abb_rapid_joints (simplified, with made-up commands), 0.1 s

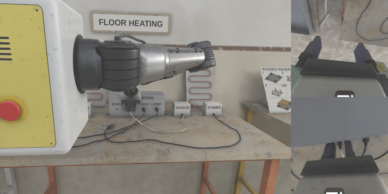R joints 97 54 -115 115 -120 60 -108, 532 -266 59, 42 0 -91, 0 -100 0, 26. L joints -8 120 23 123 122 -84 40, 363 364 318, 0 0 -100, 0 -100 0, 94. Torso joints 303. Base. Camera -403 -261 342, 97 -8 -23, -8 -100 2
T_ROB_R: MoveAbsJ [97.0,53.6,-115.4,115.0,-120.0,60.4,-108.0], v10, fine, tool0;
T_ROB_R: g_MoveTo 26.2;
T_ROB_L: MoveAbsJ [-7.7,120.4,22.9,123.0,122.4,-84.4,39.7], v10, fine, tool0;
T_ROB_L: g_MoveTo 94.0;
Set_torso [303.3];
Set_base [0.0,0.0,0.0];

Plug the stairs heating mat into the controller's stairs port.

T_ROB_R: MoveAbsJ [98.2,53.6,-115.9,115.6,-119.3,60.7,-107.8], v50, fine, tool0;
T_ROB_L: MoveAbsJ [-7.6,120.5,23.0,122.8,122.7,-84.6,39.6], v10, fine, tool0;
Set_torso [301.5];
